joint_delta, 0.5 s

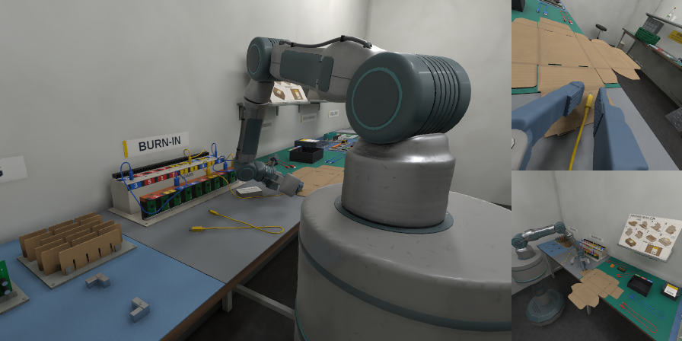R joints 30 71 86 -78 70 -29, 412 -478 833, -49 -78 -39, -86 50 9, 22. Torso joints 244. Base. Camera -19 468 1177, 54 -80 -27, -83 -56 0

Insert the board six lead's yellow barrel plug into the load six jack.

R503517482504500494500 B500500500
